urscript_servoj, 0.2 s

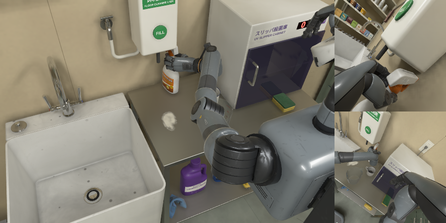R joints 101 115 -52 120 -62 98 -144, 333 -239 1343, -16 3 -99, 99 2 -16, 96, tips 17 -13 122, 29 106 123, 6 107 125, -18 107 121. L joints 66 -2 -26 38 132 76 -15, 821 64 1062, 97 5 -22, 5 -100 0, 23, tips 15 -27 123, 25 -67 125, 6 -66 125, -14 -65 121. Torso joints 707. Camera -235 527 1831, 66 -27 -70, -38 -92 0
servoj([1.7649, 2.0067, -0.9114, 2.0950, -1.0847, 1.7116, -2.5047]) # right
rq_move(0) # right
set_thumb([0.017, -0.013, 0.122]) # right
set_index([0.029, 0.106, 0.123]) # right
set_middle([0.006, 0.107, 0.125]) # right
set_ring([-0.018, 0.107, 0.121]) # right
servoj([1.1502, -0.0371, -0.4460, 0.6664, 2.3123, 1.3273, -0.2673]) # left
rq_move(193) # left
set_thumb([0.015, -0.027, 0.123]) # left
set_index([0.025, -0.067, 0.125]) # left
set_middle([0.006, -0.066, 0.125]) # left
set_ring([-0.014, -0.065, 0.121]) # left
set_torso([0.707])

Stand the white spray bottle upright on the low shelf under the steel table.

servoj([1.7667, 2.0125, -0.9102, 2.0997, -1.0811, 1.7113, -2.5048]) # right
servoj([1.1292, -0.0264, -0.4543, 0.7169, 2.3156, 1.3403, -0.2829]) # left
rq_move(233) # left
set_thumb([0.020, -0.055, 0.113]) # left
set_index([0.024, -0.050, 0.119]) # left
set_middle([0.006, -0.056, 0.121]) # left
set_ring([-0.014, -0.060, 0.119]) # left
